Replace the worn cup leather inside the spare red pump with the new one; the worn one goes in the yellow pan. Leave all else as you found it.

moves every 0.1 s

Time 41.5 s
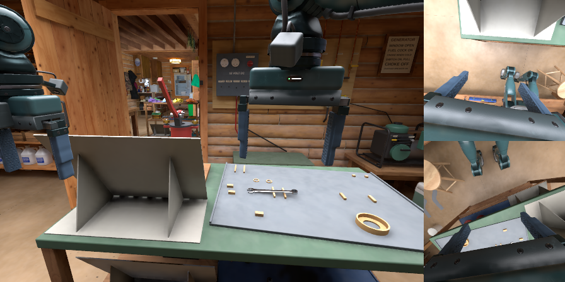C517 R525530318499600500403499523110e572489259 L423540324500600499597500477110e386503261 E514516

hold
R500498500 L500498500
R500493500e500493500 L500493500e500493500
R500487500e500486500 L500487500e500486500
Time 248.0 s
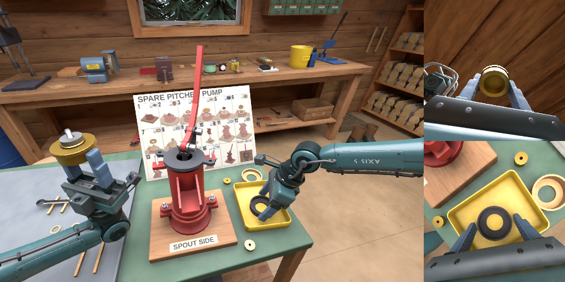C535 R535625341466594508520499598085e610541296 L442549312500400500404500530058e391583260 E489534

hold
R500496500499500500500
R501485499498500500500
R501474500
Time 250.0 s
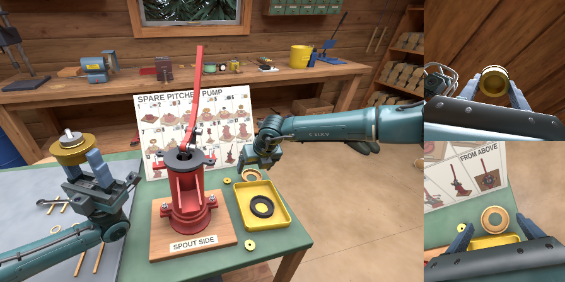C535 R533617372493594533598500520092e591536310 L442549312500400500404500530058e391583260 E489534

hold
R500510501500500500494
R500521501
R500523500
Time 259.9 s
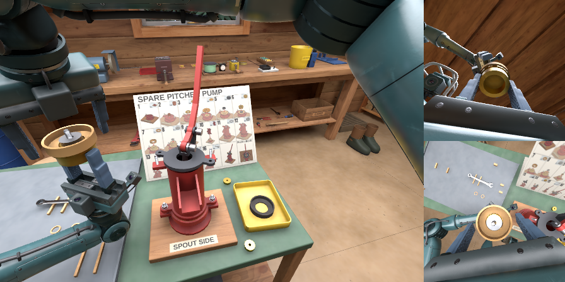C535 R440546312476594523570500572094e529497299 L442549312500400500404500530058e391583260 E489534

hold
hold
hold
hold
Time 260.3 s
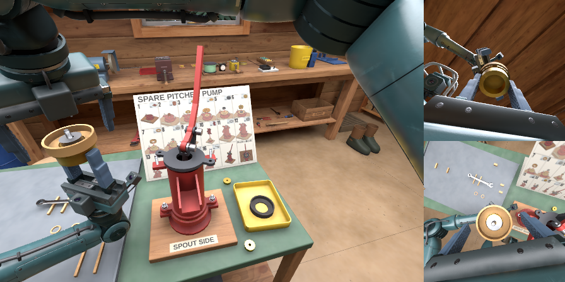C535 R440546312476594523570500572110e529497299 L442549312500400500404500530058e391583260 E489534

R501491499500500501500
R502475499
R512469501501497505500
R527476503502493510500
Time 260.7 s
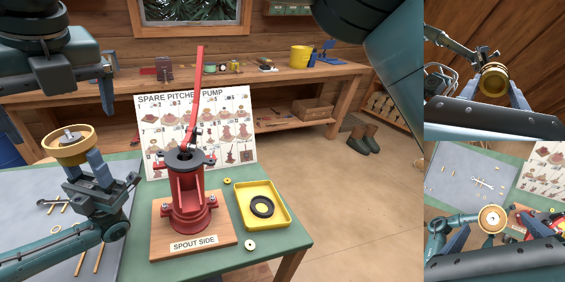C535 R444537312470592523567503574110e533494299 L442549312500400500404500530058e391583260 E489534

R541486506503489515500
R547494506505487518500
R548499506506486518500
R547503507506486517500
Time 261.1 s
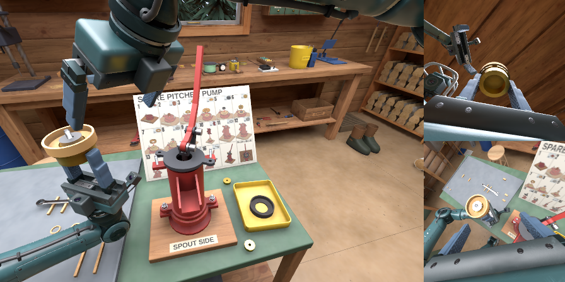C535 R461534315446581522552512584110e565499305 L442549312500400501404500530058e391583260 E489534

R546506509507487517500
R546510511507488517500e571545492
R545513512508488516500e566548484
R544515513508489516500e560550477
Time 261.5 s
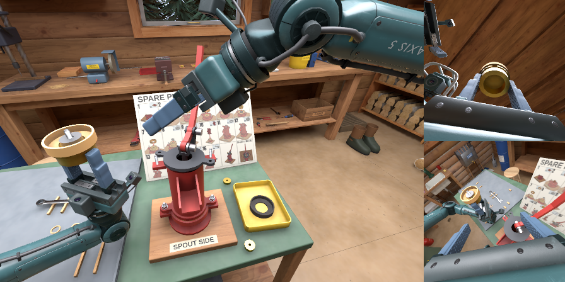C535 R483538320422560517530512595110e596518303 L442549312500400501404500530058e391583260 E489534

R541517514509489515500
R537521514509490515500
R527526513509491512500
R513530513509493508500
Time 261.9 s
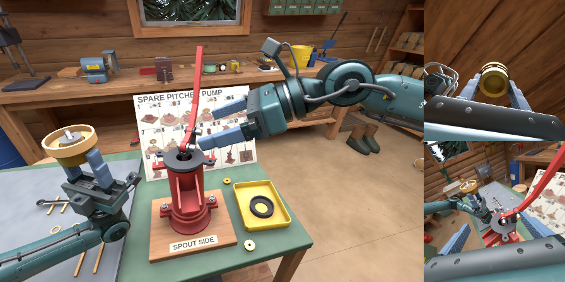C535 R497548326410541513516504599110e614538291 L442549312500400500404500530058e391583260 E489534

R499531512506496505500
R490531509503498502500
R487528506501499501500
R487525505
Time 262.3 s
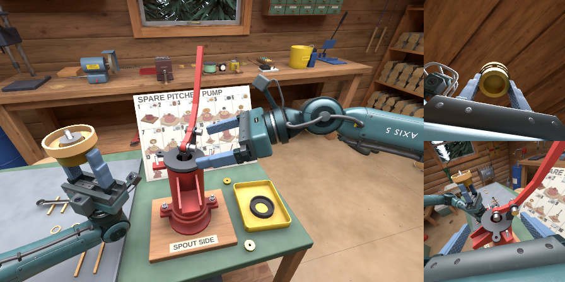C535 R493561330408537512513500599110e613544293 L442549312500400500404500530058e391583260 E489534

R491518504
hold
hold
R500500500
R500500500
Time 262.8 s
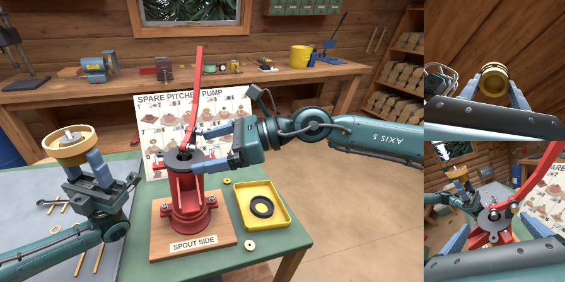C535 R491564331408537512513500599110e611546295 L442549312500400500404500530058e391583260 E489534

hold
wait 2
R488507501495501501491
R476513502491501502500e483500518
R472515503493501502500
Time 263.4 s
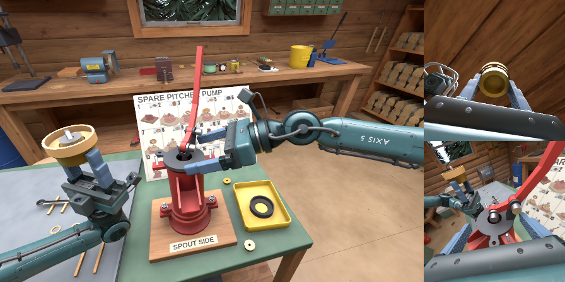C535 R486567331407537510514507599101e607546299 L442549312500400500404500530058e391583260 E489534

R477512503497501501500
R487507501499500501500
hold
hold
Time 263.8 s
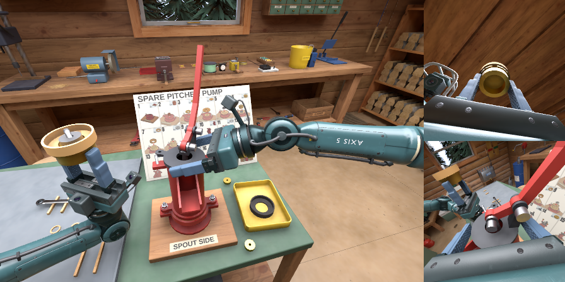C535 R480570332407536509514510598101e602547303 L442549312500400500404500530058e391583260 E489534

hold
hold
R500500499500500500460
R500500499500500500460
R500500500500500500460
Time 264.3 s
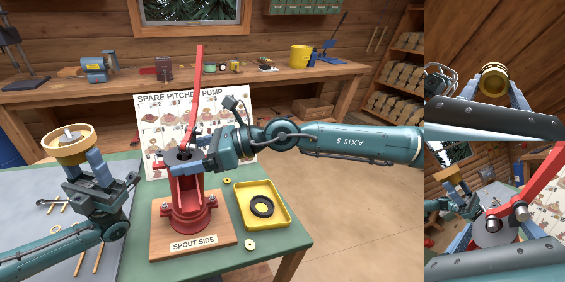C535 R480570332407535510514510598094e602546303 L442549312500400500404500530058e391583260 E489534

R500500499500500500490
R500500499500500500490
R500500500500500500490
hold
hold
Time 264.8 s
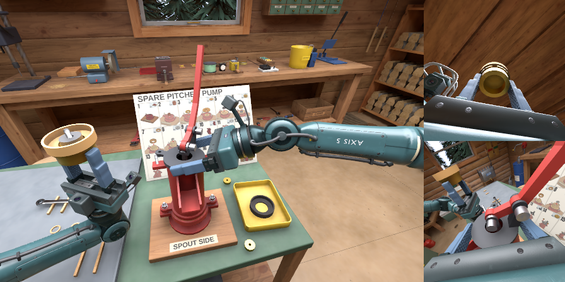C535 R480570332407535509514511598092e602547303 L442549312500400500404500530058e391583260 E489534

R500497500502500499500
R500492500504500498500
R500486500506500498500
R500480499508500499500
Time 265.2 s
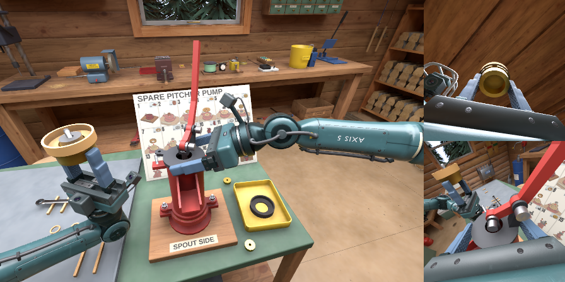C535 R480569331408538510514508599092e602544303 L442549311500400501404500530058e391583259 E489534

R500480498
R501480499504500500500
R501485499
R501491499503500501500
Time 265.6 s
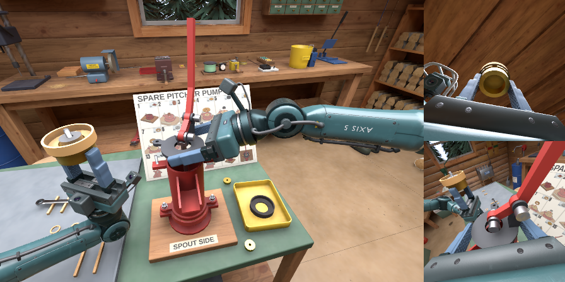C535 R480562331408538512514503599092e602540303 L442549312500400501404500530058e391583260 E489534

hold
hold
hold
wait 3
R500496499
